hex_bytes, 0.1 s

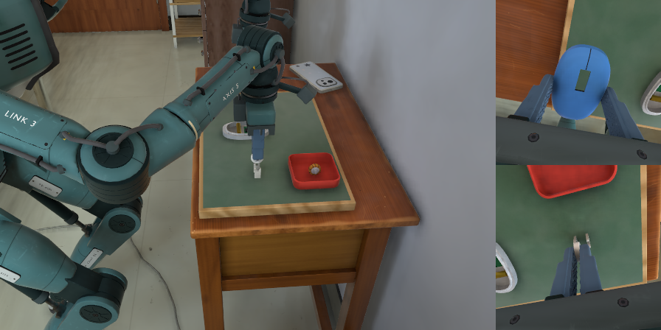R 20 494 663, 0 100 0, 7 0 -100, 6. L -4 478 959, -14 99 -1, 8 0 -100, 59. Base. Camera 570, 0 62 78, 100 0 0

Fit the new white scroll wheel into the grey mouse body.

8167127F3800800800F26800800800800800800929800800800
